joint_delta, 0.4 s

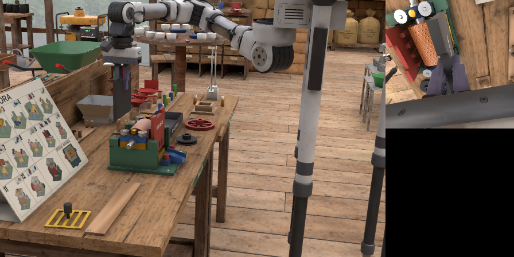R joints 43 106 -83 108 -73 91 -21, 691 112 1046, 1 1 -100, 100 -4 1, 10. Torso joints 668. Base. Camera 191 1586 1399, 17 -94 -30, -98 -19 2

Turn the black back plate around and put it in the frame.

R502473465524463471494490 B500500500
